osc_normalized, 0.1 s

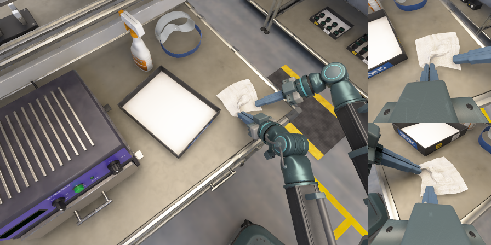R 630 -448 917, 54 50 -67, 68 -73 1, 0. L 648 -371 916, 65 -33 -68, -45 -89 -1, 2. Camera 593 12 1628, 25 -29 -92, -76 -65 0

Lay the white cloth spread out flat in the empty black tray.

[-0.004, -0.006, 0.019, 0.008, -0.008, 0.013, 0.65, 0.002, -0.003, -0.001, -0.004, -0.004, 0.001, 0.88]
